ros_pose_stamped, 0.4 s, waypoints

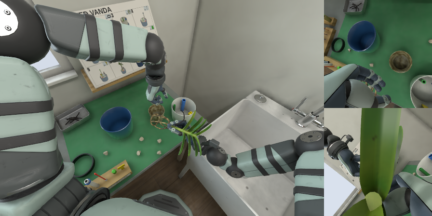R 383 56 1011, -25 94 22, 96 27 -6, 0, tips 12 35 102, 18 41 104, 5 37 55, -9 35 49. L 487 108 1046, 31 -53 -79, 37 -70 61, 16, tips 13 -25 104, 20 -53 105, 6 -54 106, -8 -34 56. Base. Head 15 51. Camera 128 19 1446, 60 16 -78, 25 -97 0
right_pose: {position: {x: 0.3826, y: 0.0558, z: 1.0114}, orientation: {x: -0.396, y: -0.481, z: -0.458, w: 0.634}}
right_gripper: {position: 0.0000}
right_thumb: {thumb_x: 0.0116, thumb_y: 0.0345, thumb_z: 0.1016}
right_index: {index_x: 0.0175, index_y: 0.0411, index_z: 0.1040}
right_middle: {middle_x: 0.0052, middle_y: 0.0369, middle_z: 0.0555}
right_ring: {ring_x: -0.0086, ring_y: 0.0352, ring_z: 0.0491}
left_pose: {position: {x: 0.4866, y: 0.1079, z: 1.0457}, orientation: {x: 0.917, y: 0.233, z: 0.089, w: 0.312}}
left_gripper: {position: 0.0156}
left_thumb: {thumb_x: 0.0129, thumb_y: -0.0253, thumb_z: 0.1045}
left_index: {index_x: 0.0197, index_y: -0.0532, index_z: 0.1049}
left_middle: {middle_x: 0.0057, middle_y: -0.0538, middle_z: 0.1057}
left_ring: {ring_x: -0.0084, ring_y: -0.0338, ring_z: 0.0557}
base: {forward: 0.0000, left: 0.0000, turn_left: 0.000}
head: {pan: 0.255, tilt: 0.895}

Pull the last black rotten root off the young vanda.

right_pose: {position: {x: 0.3825, y: 0.0559, z: 1.0115}, orientation: {x: -0.397, y: -0.482, z: -0.458, w: 0.633}}
right_gripper: {position: 0.0003}
right_thumb: {thumb_x: 0.0132, thumb_y: 0.0358, thumb_z: 0.1015}
right_index: {index_x: 0.0165, index_y: 0.0408, index_z: 0.1041}
right_middle: {middle_x: 0.0052, middle_y: 0.0369, middle_z: 0.0535}
right_ring: {ring_x: -0.0086, ring_y: 0.0362, ring_z: 0.0471}
left_pose: {position: {x: 0.4864, y: 0.1080, z: 1.0458}, orientation: {x: 0.917, y: 0.233, z: 0.089, w: 0.312}}
left_gripper: {position: 0.0160}
left_thumb: {thumb_x: 0.0130, thumb_y: -0.0250, thumb_z: 0.1046}
left_middle: {middle_x: 0.0058, middle_y: -0.0540, middle_z: 0.1058}
left_ring: {ring_x: -0.0083, ring_y: -0.0338, ring_z: 0.0558}
base: {forward: 0.0000, left: 0.0000, turn_left: -0.001}
